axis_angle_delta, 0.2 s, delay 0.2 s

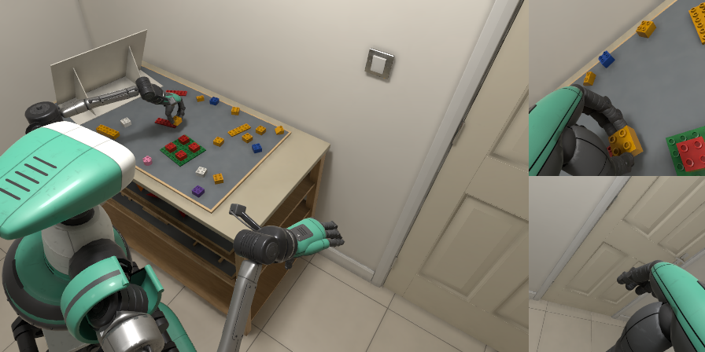R 469 -356 330, 27 0 -96, 96 1 27, 96, tips 15 -12 123, 21 106 124, 4 106 125, -13 107 122, -28 104 102. L 543 523 84, 0 1 -100, -91 -40 -1, 26, tips 15 -26 124, 24 -66 125, 6 -67 125, -10 -42 56, -22 -41 51. Base. Camera 100 -685 1071, 41 55 -73, 82 -57 2

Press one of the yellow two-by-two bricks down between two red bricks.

right position: 0.0 0.0 0.0
left position: -4.6 -8.2 -0.2; rotation: -0.06 0.02 -1.00 8.3; gripper: 1.1; thumb: 0.3 -2.5 -0.8; index: -0.2 1.4 -0.4; middle: 0.0 1.2 -0.4; ring: 0.0 0.0 0.0; little: 0.0 0.0 0.0
base: 0.0 0.0 0.0
